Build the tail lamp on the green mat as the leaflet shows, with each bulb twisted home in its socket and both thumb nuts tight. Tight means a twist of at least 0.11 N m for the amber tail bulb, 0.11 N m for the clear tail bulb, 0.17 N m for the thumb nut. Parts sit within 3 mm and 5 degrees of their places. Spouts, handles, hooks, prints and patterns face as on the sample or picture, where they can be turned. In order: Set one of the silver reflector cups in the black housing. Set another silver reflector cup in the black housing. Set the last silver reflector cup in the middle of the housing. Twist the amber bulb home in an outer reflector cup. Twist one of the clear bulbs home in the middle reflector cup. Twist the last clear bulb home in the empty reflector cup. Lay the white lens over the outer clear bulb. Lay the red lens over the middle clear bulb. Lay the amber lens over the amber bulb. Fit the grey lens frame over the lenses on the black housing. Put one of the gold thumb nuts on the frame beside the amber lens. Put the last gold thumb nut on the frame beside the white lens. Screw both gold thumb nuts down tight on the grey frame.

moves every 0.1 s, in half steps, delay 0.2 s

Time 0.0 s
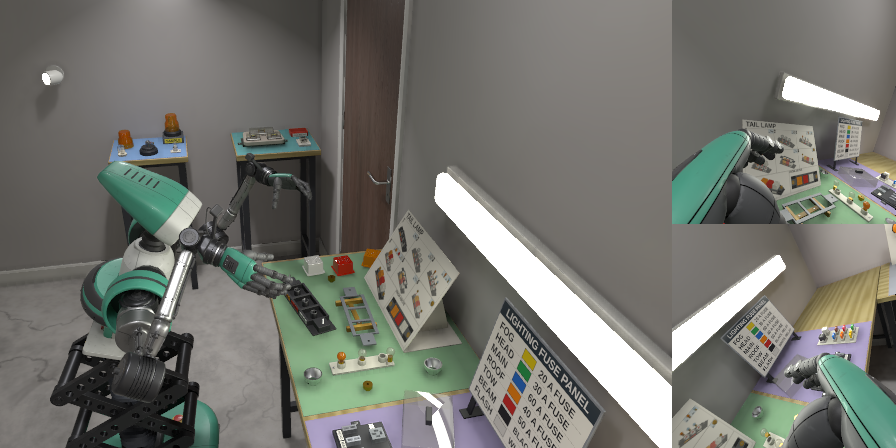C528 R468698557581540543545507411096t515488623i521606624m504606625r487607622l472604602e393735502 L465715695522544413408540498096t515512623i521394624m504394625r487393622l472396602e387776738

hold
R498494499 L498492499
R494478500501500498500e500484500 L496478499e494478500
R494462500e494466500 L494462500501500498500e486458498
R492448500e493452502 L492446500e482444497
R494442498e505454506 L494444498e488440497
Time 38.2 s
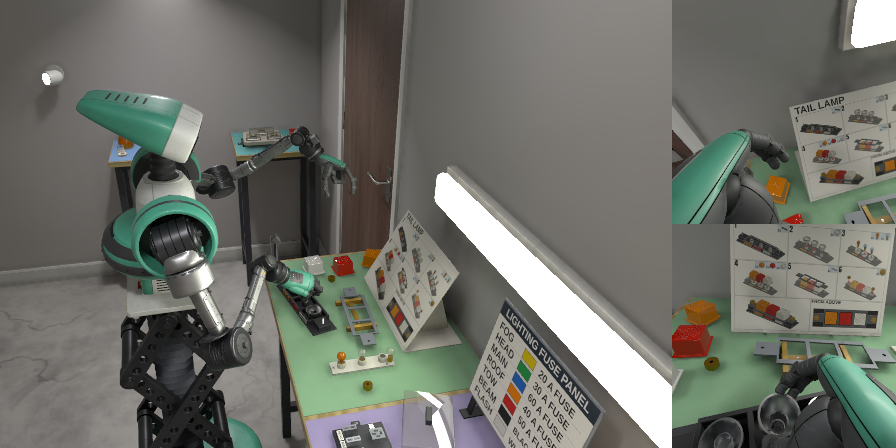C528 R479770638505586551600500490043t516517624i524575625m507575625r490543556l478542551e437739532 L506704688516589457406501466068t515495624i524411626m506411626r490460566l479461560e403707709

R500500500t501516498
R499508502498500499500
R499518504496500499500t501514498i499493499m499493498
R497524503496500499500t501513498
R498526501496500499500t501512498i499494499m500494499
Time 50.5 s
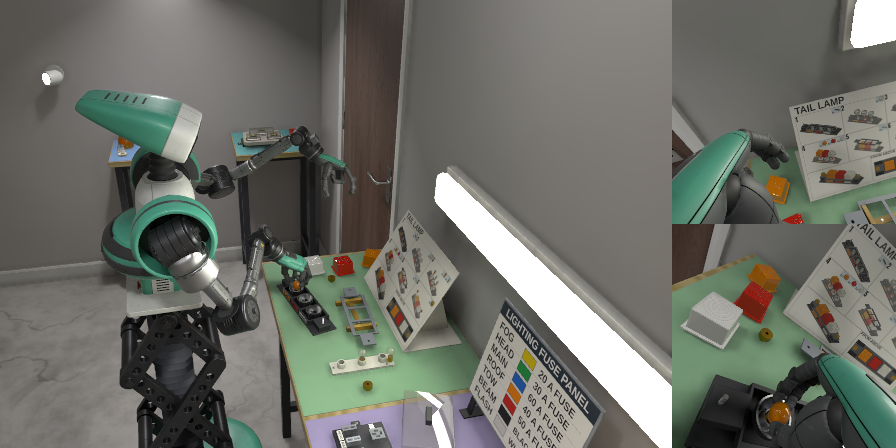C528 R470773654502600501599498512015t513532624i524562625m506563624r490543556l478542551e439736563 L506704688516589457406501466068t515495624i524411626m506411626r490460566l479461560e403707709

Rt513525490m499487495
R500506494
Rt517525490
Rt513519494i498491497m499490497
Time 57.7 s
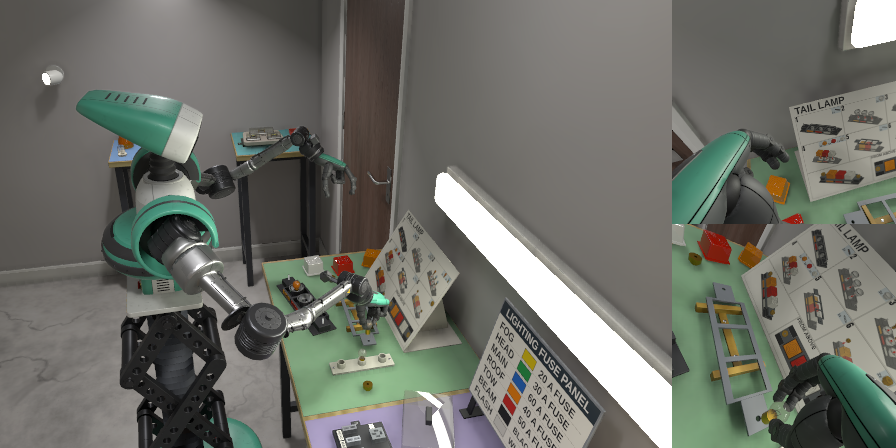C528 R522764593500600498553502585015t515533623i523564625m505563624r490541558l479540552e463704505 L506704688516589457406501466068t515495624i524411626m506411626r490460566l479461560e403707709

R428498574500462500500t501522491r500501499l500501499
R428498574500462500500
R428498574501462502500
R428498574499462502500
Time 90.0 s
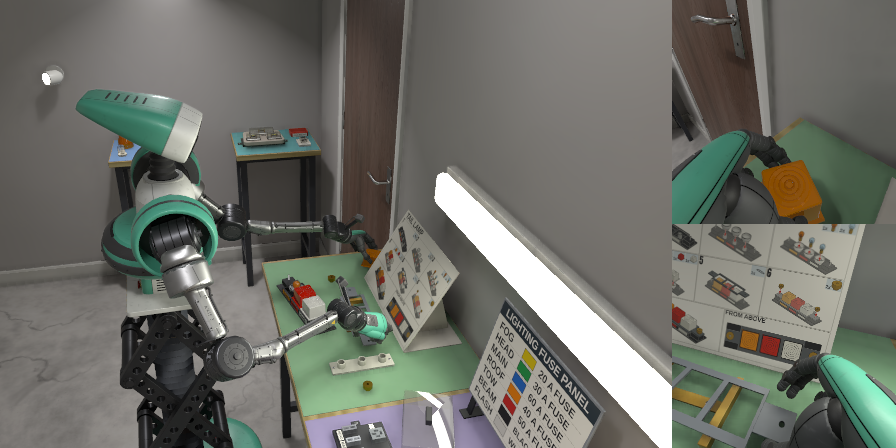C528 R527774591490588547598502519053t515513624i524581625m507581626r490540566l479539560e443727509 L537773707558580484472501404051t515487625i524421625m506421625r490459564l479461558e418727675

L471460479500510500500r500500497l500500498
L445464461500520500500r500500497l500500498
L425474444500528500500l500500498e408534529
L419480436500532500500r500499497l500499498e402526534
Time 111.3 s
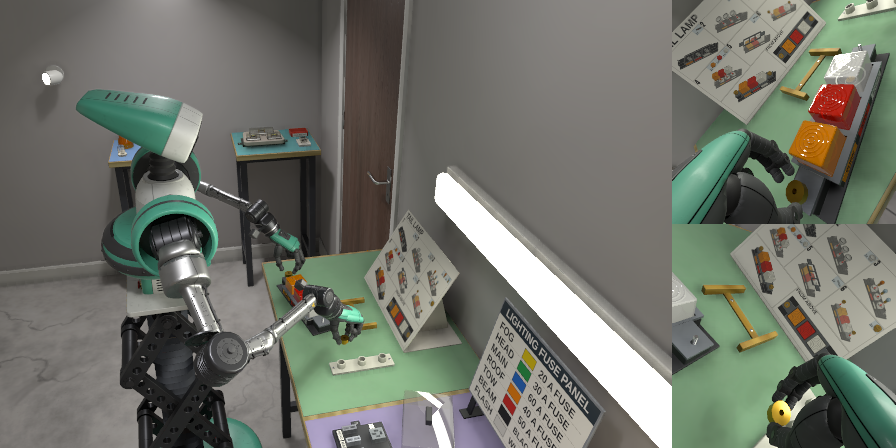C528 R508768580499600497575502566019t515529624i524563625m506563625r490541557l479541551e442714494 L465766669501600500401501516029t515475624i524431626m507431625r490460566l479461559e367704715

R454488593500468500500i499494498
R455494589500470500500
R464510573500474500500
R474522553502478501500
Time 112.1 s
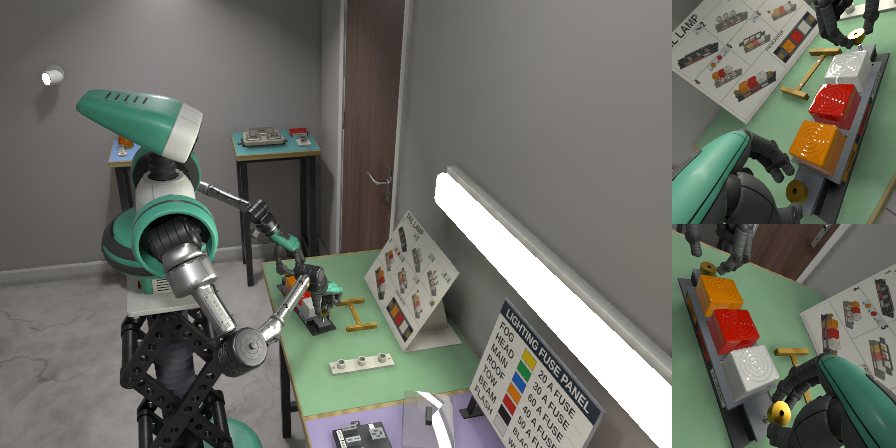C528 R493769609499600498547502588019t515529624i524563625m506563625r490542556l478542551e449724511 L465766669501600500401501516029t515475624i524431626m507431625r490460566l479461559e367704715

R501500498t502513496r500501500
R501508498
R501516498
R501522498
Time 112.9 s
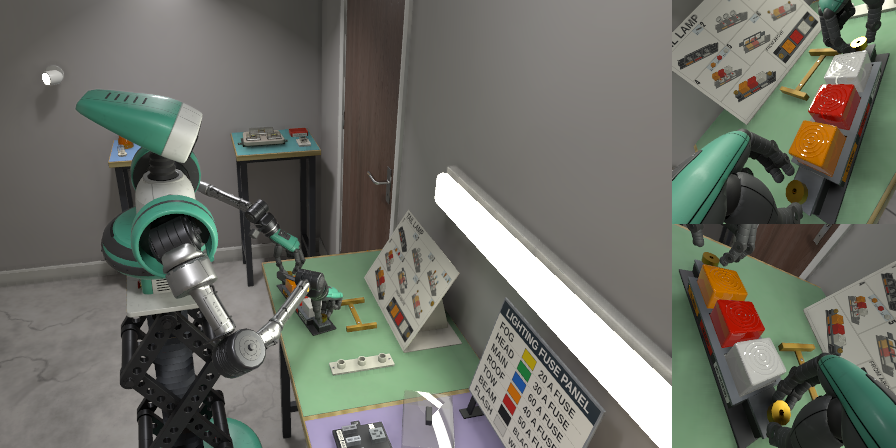C528 R493773609499600498546502589019t516529624i524563625m506563625r490543556l478542551e448725512 L464766669501600500401501516029t515475624i524431626m507431625r490460566l479461559e367704715

R500502500499570502500
R500502500500588500500
R500502500501592498500
R500502500500594500500
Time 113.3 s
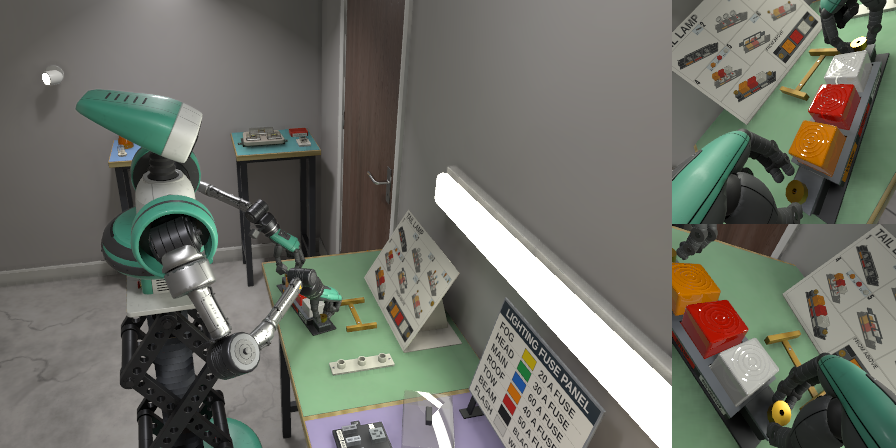C528 R493773609498600498572503569019t515529624i523563625m507563625r490543556l478542551e444729514 L464766669501600500401501516029t515475624i524431626m507431625r490460566l479461559e367704715

R500502500498594499500e468540580
R500502500498594499500
R501502498498588499500
R501502498498556499500
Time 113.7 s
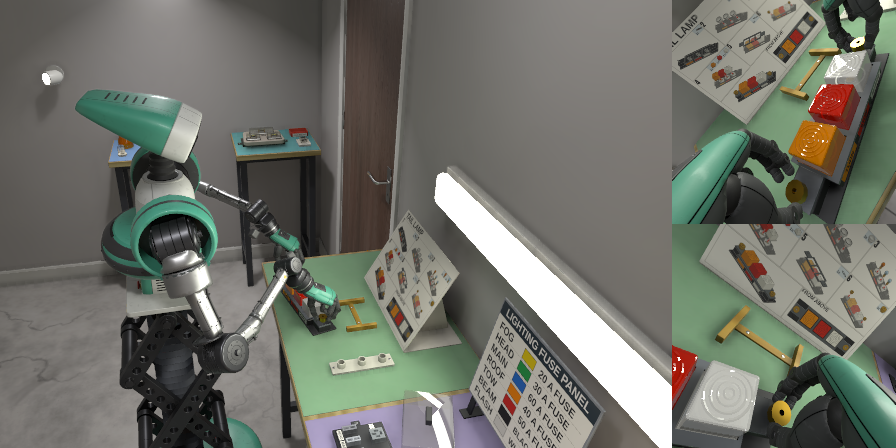C528 R493773609498600499599502510019t515529624i523563625m507563625r490543556l478542551e436738527 L464766669501600500401501516029t515475624i524431626m507431625r490460566l479461559e367704715

R500502500498522499500
hold
R501502498
Rt502513496i499494498m499494498
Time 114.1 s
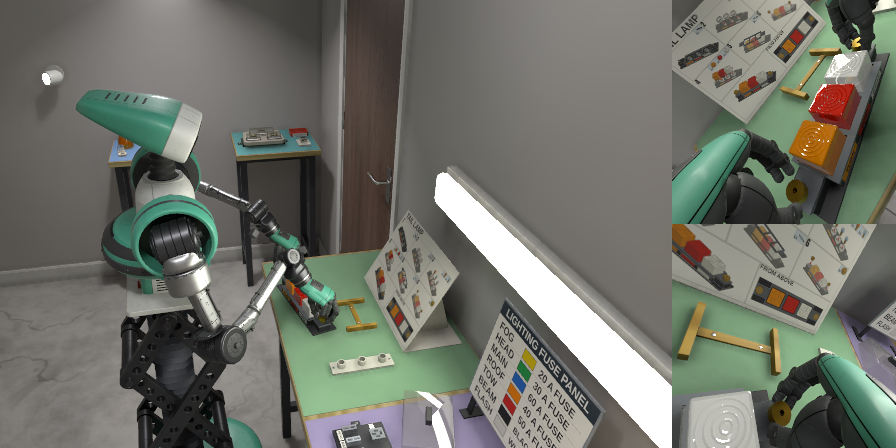C528 R493773609499600499597501477019t515529624i523563625m507563625r490543556l478542551e433741540 L464766669501600500401501516029t515475624i524431626m507431625r490460566l479461559e367704715

Rt500504499i500498499m500498499
R501500498t500499500i500501500m500501500
Rt500499500i500501500m500502500
R500496500t500498500i500502500m500502500
R500482500t500498500i500503500m500502500
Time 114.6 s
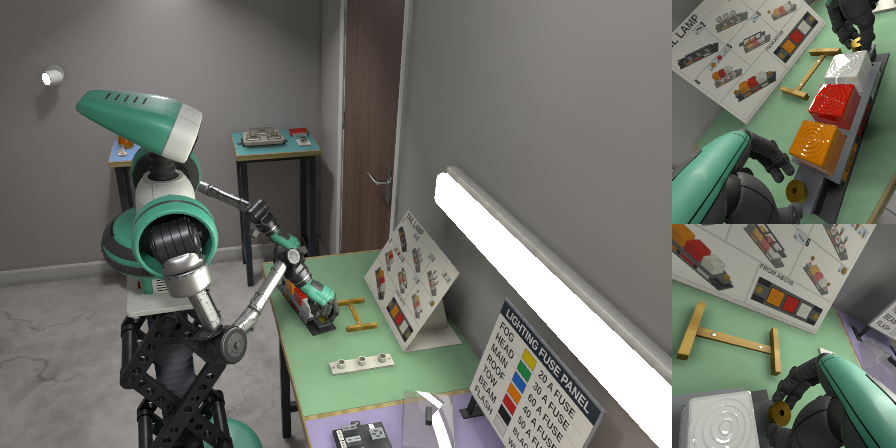C528 R493773609499600498597501477022t515528624i524564625m506564625r490543556l478542551e433741540 L464766669501600500401501516029t515475624i524431626m507431625r490460566l479461559e367704715

R499466502t500497500i500503500m500503500
R498472501t500498500i500503500r500500501l500500501
R499488502t500499500m500502500r500498503l500499503
Rl501497504
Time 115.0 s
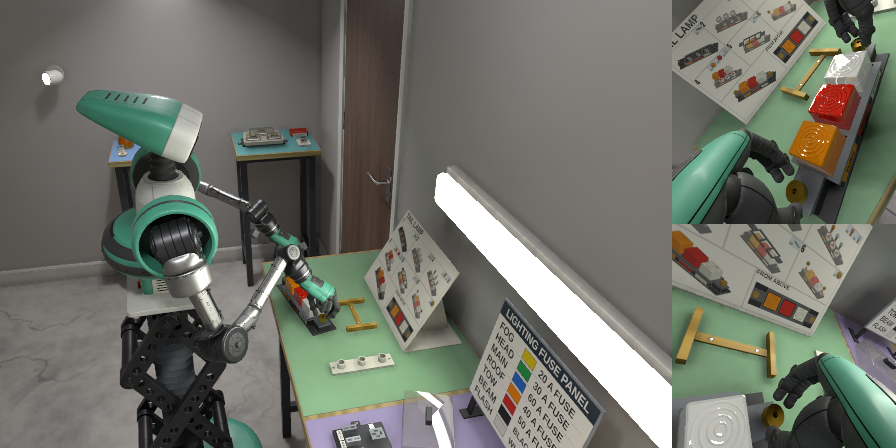C528 R493768609499600498597501477028t515525624i524568625m506568625r490543556l478542551e434741541 L464766669501600500401501516029t515475624i524431626m507431625r490460566l479461559e367704715

Rr500498506l501498505
R500500500498494499500t500502500i500497500m500498500r500499507l501499506 L500500500500494500500t500498500i500504500m500503500
R500500500498464499500t500504500i500495500m500496500 L500500500500462500500t500496500i500506500m500505500
R500500500500430500500t500504500i500495500e520484425 L500500500500428500500t500496500i500506500m500505500
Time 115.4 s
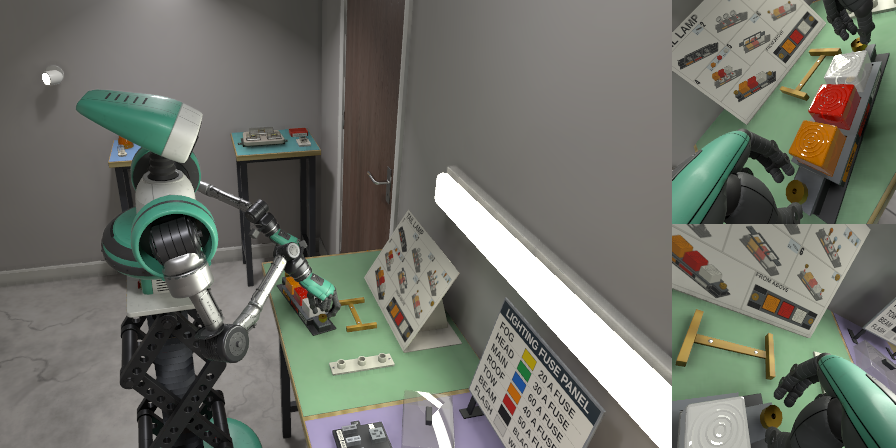C528 R493768609499600498597501477029t515525624i524569625m506568625r490541562l479539556e434741541 L464766669501600500401501516029t515475624i524431626m507431625r490460566l479461559e367704715

R499498498502412501500t500504500i500495500m500496500r500500501l500500501 L501498498500408500500t500496500i500505500m500505500
R501498496502406501500t500503500i500496500m500496500 L501498496502402501500t500496500m500504500
R501498498502406501500t500503500 L501498498502402501500t500496500
R501498498500408500500t500499500m500501500 L500500500502402501500t501494499i499504499m500504499
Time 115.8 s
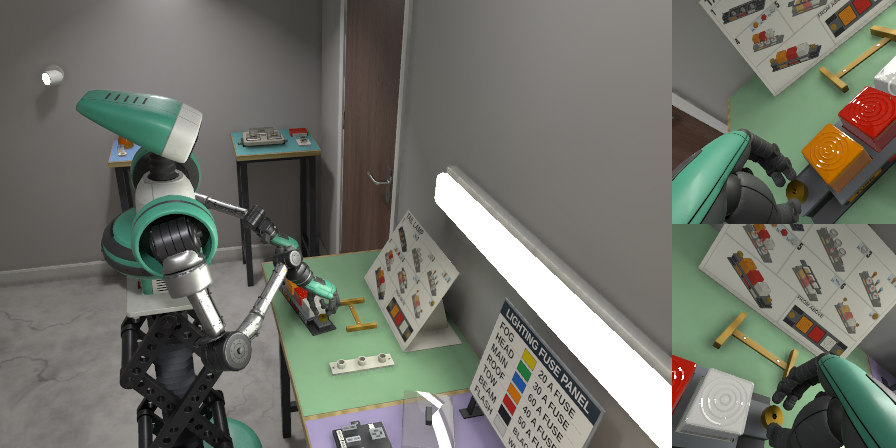C528 R493769609499600497596502526019t515529624i524562625m506563625r490540566l479539560e437738529 L465766669501600499406501466017t515470624i524439626m507438625r490460566l479461559e367715709

R502498501502408501500t500508498i499495499m500497499r500500499l500500499 L500500500502402501500t500499500i499500500m499500500
R502500499501406502500t500501500i499500500m500499500r500500501l501500500 L501500498502408501500i500499500m500499500
R502498499501408502500t500505499i500498499m500498499r499500500 L501500498502442501500
R502498499502408501500t501512496i499494498m500494498r500500498l500501498 L501500498501478502500
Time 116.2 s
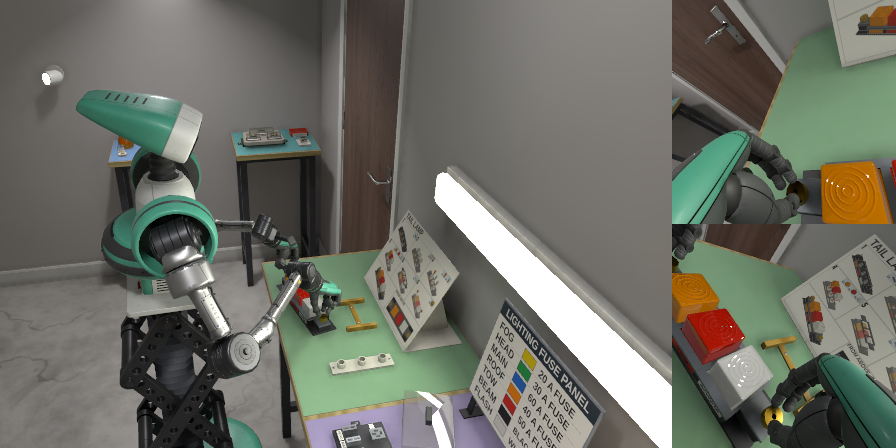C528 R493769609499600497559503581011t515534623i523558625m506561624r490540565l479539559e445729515 L465766669502600499450500413010t515466624i523441625m506440625r490460566l479461559e376733690

R502498501502408501500t500499500i500501500m500500501r500499500l499500500
R502500501502414501500t500504499i500499500m500498500r500500499l500500499 L498502501
R500508500502444501500t499492503i501505502m500503502r500500501l500500501 L498512501
R500518500502486501500 L500520500500508500500e490494512
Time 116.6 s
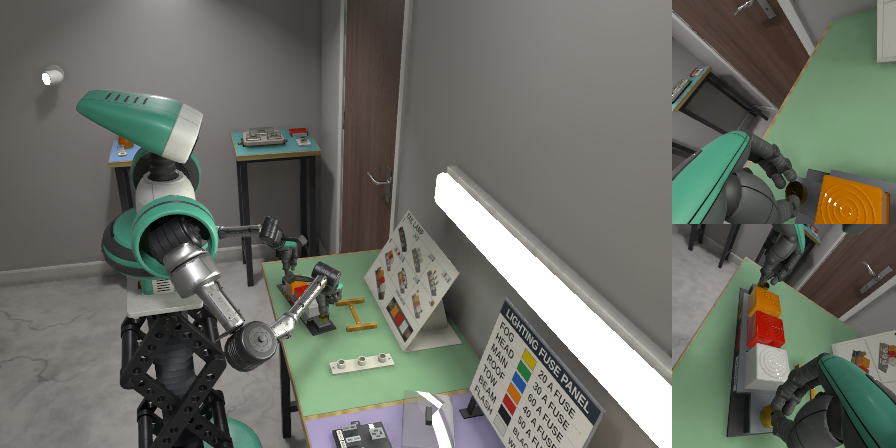C528 R494769609500600497490503599005t516538622i523557624m506558624r490540565l478539559e457720515 L465766669502600500466500406013t515467624i524439625m507439625r490460566l479461559e381737683

R499516498499542502500 L500514500500546500500e467474547
R499512496498588501500i501504501e457520468 L498512499500588500500e444446583
R499512498498610501500m500502500e443534475 L498512499500610500500m500499502e434420603
R498512499500616500500i501504501 L498512499499616502500
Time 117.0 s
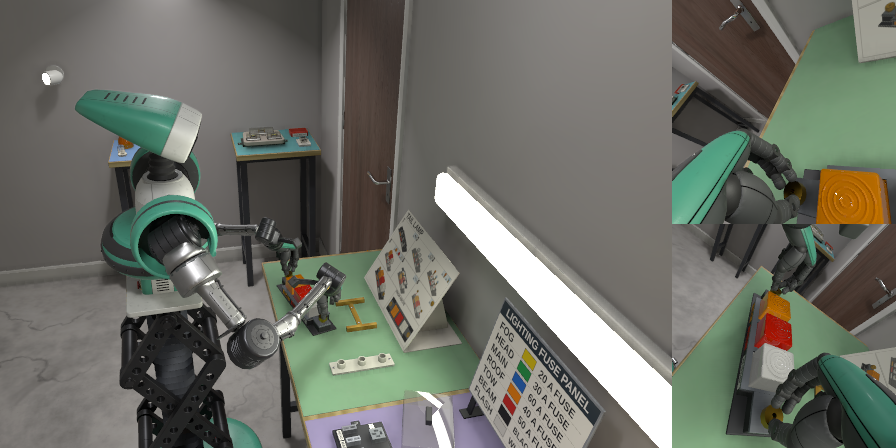C528 R494770609499600498511502599011t515533624i523558625m506560625r490540566l478539559e454722513 L465767669502600501439502421012t515467624i524439625m506440624r490460566l479461559e375732692

R500512500500616500500i501505501 L498512499498616501500
R500512500499616502500 L498512499498614501500m500498503
R501510498498608501500i501506502 L498512499498606501500t499500501
R500510500498598501500i501507502m500501501 L496512501499596502500m500497503e514420546
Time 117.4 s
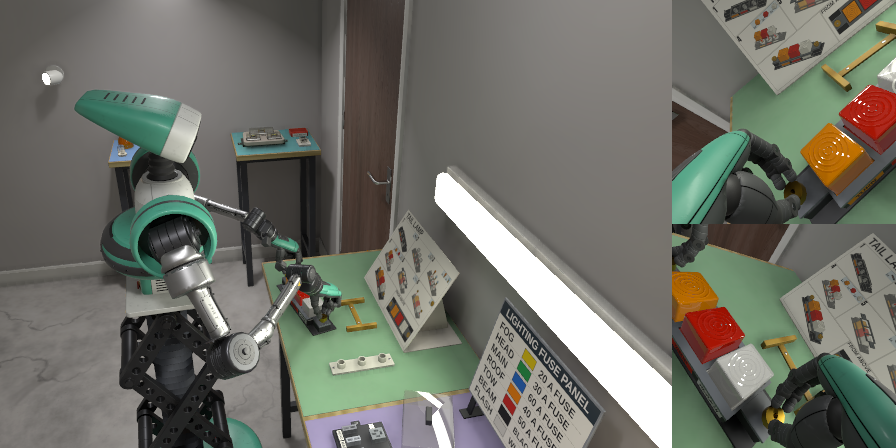C528 R493770609499600499573501568012t515533624i523558624m506561625r490540566l478539559e445729514 L465767669502600500402502481012t516467624i524439626m506440624r490460566l479461559e368717707

R500510500498590499500i501507502m500500501 L495512503499588502500
R500510500500586500500i501508502 L497514503499584502500t499500500m501496503
R500510500499584502500 L499514504498582501500
R499502502499564502500i500499500m500501502 L499506504498564501500m501496503
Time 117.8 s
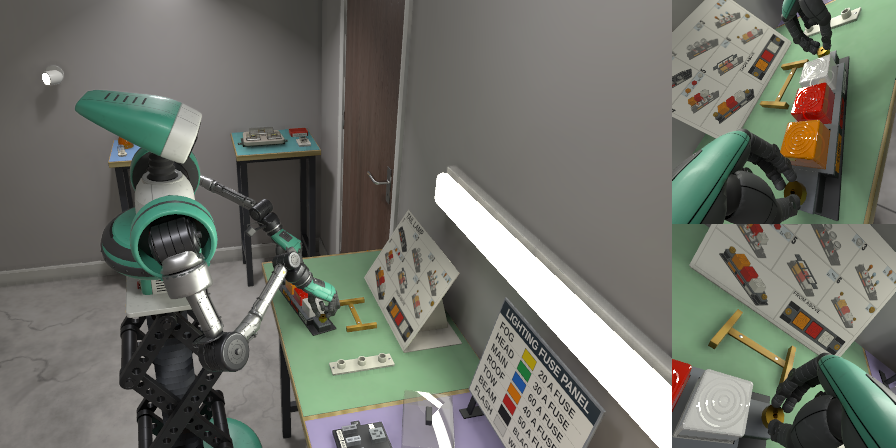C528 R493770609500600498600500506014t515533624i524561625m506561625r490540566l478539559e436739530 L465767669502600501412501547011t516467625i524439626m506441625r490460566l479461559e370700718

R499492502498532501500t500501500i500496499e502500534 L497494503m501495503
R500488500498488501500e510494486 L498492501499486502500
R501492498500446500500i500498499e513490441 L499494498499444502500e475496499
R499496496502420501500m500499499e515484415 L497496495500420500500m499501499e462522487
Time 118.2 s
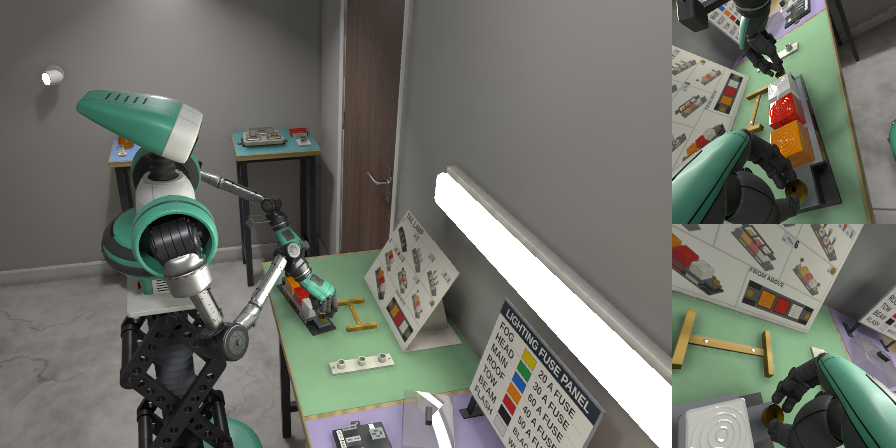C528 R493769609499600497596501472014t515533624i524562626m506561626r490540566l478539559e433741543 L465767669501600500433501574013t515467625i524439626m507438627r490460566l479461559e374699718

R499498496502406501500 L498498493500408500500t501500500m499503498e454562465
R501498498502400501500 L501498498500398500500e462588447
R502498501502392501500 L501500502502390501500
R502498501502388501500 L503500503502386499500
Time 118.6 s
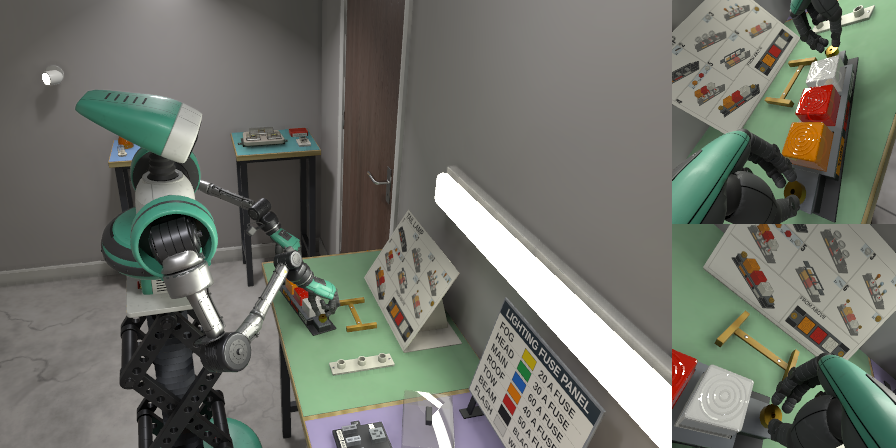C528 R493769609499600497592503539013t515533624i524561625m506560625r490540566l478539559e439736523 L464766668500600499401501516013t515467625i524439626m506439626r490460566l479461559e365709712

R502498499502386501500 L504498501502384499500
R502498499504386501500 L500498500502384501500
R504498499504386501500 L501498498501384502500
R504498499504390501500 L501500498501386502500
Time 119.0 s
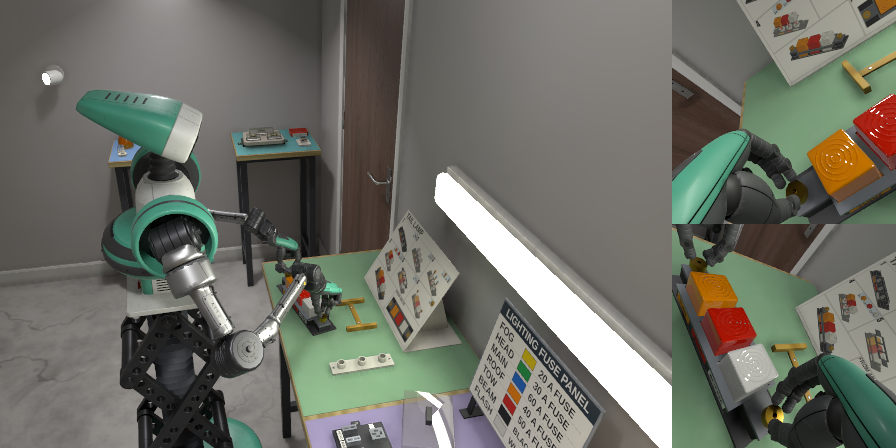C528 R493769609499600496544504590013t515533624i524561625m506560625r490540566l478539559e447727513 L465766669502600499415501447012t515467625i524439626m506439626r490460566l479461559e366725699

R504504501501424502500 L501508496501422502500
R501516502 L499518498
R498516501500530500500 L498518501502530501500e478486531
R496512499500580500500e457520468 L496514499502582501500e447458580
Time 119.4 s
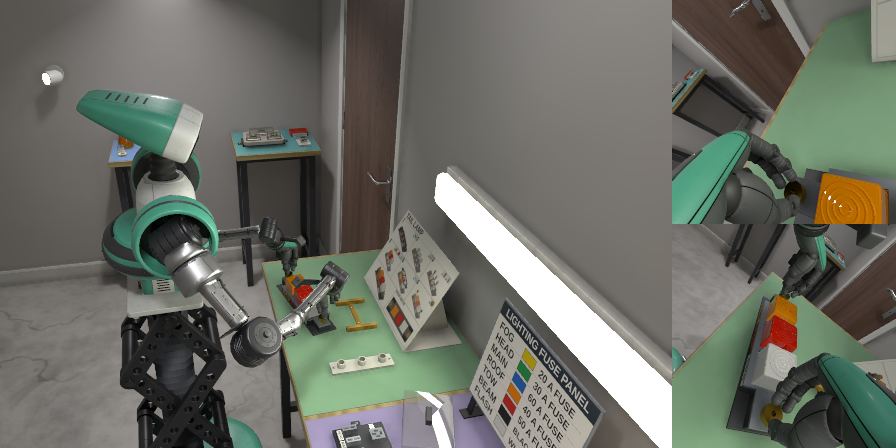C528 R494770608499600498481502598013t515533624i524561625m506560625r490540566l478539559e457720516 L466767669502600499465500406012t515467625i524439626m506439625r490460566l479461559e378740678

R497510497500608500500m500502502e443532473 L496514499499610502500e433434607
R498510499499616502500t501500500m500502502e439544494 L498514499499616504500t498500500e440414611
R498510499499616502500m500502502 L498514501499616502500m500498502e455398608
R500510500499616502500 L496514501499616502500
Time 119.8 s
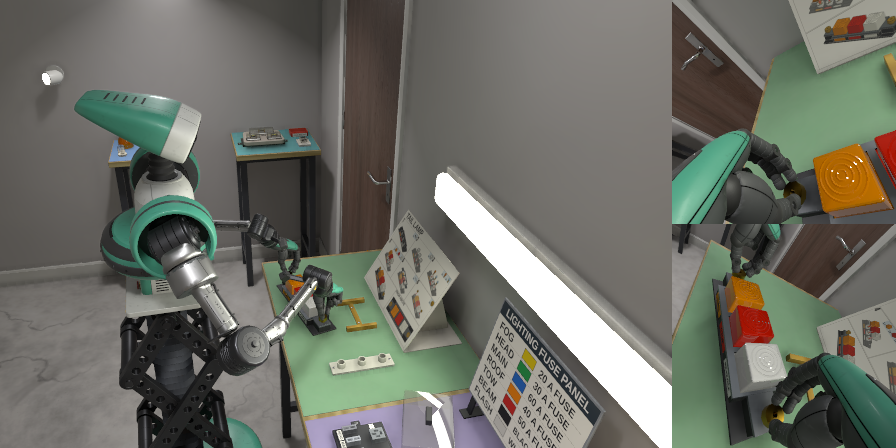C528 R494770609500600498546502589012t514533624i524561625m506560624r490540566l478539559e448726512 L465767669502600500414502448012t516467625i524439626m506440624r490460566l479461559e367728696

R500510500500612500500m501503503 L496514501499612502500m501497502
R499510502500606500500t501499500 L495514503499604502500
R499510502499598502500m501504503 L497512503498596501500t498501500m501497503
R499510502499594502500m500505503 L498512506498592501500
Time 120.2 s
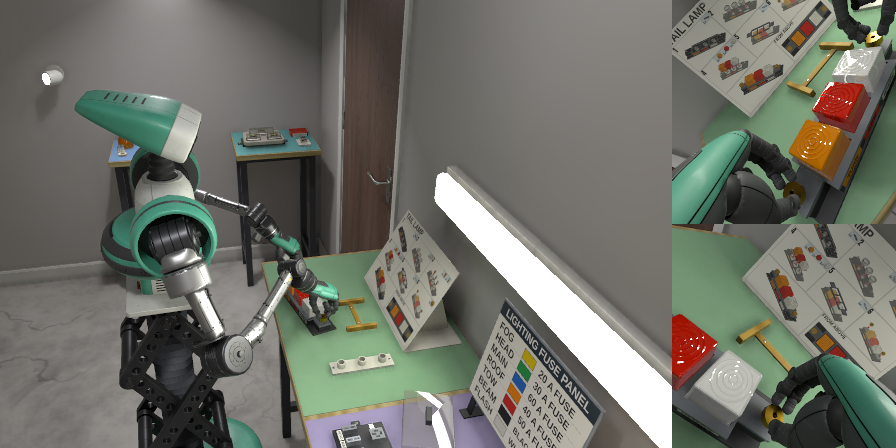C528 R494770609500600498592501539012t514533624i524561625m506559624r490540566l478539559e440735520 L465767668501600500401501516012t516467625i524439626m506440624r490460566l479461559e365711711

R498508501498590501500t502500500e481518590 L498512506499588502500
R498500501498562501500m500506503 L499502504500562500500
R499490502499528502500m500506503 L498492501m500496503
R502490501t500501500 L498490499t500501500
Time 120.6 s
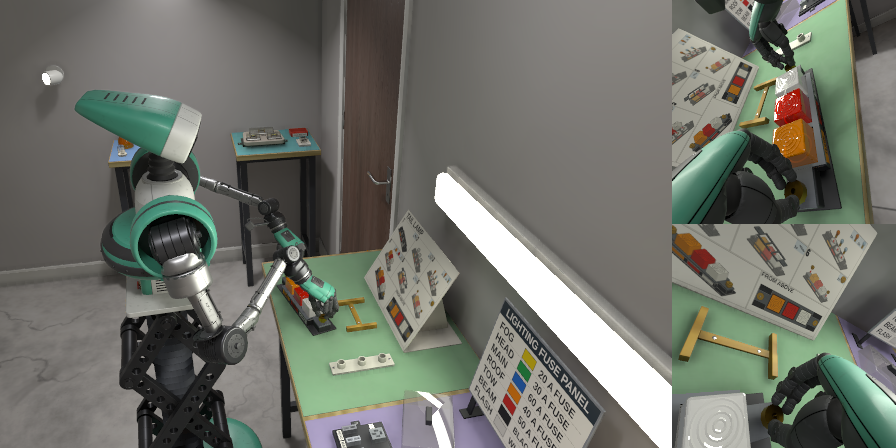C528 R493770609499600498597500476013t515532624i524561625m506560625r490540566l478539559e434741539 L465768669502600501430501571012t514467624i524439626m507441625r490460566l479461559e371703716

Rt499501500m500502501 Lt501500500
Rm500497499 Lm500501499
R498498499t499500500m500497498 Lm500502498
Rm500497498
